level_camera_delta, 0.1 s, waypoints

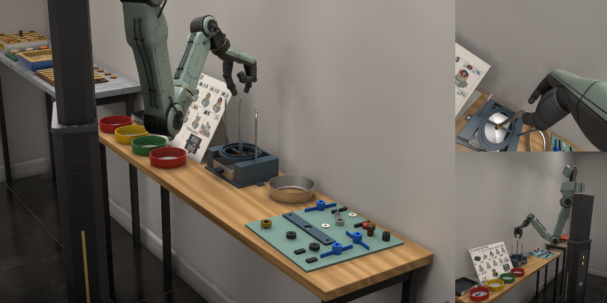R 41 664 2391, 7 100 1, 88 -7 47, 13, tips 20 33 148, 20 79 150, 8 52 90, -13 49 80. Base. Camera 966, 0 35 94, 100 0 0

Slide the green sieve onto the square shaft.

R500501500500499500501t500500500i500501500m500500500r500500500 B500500501
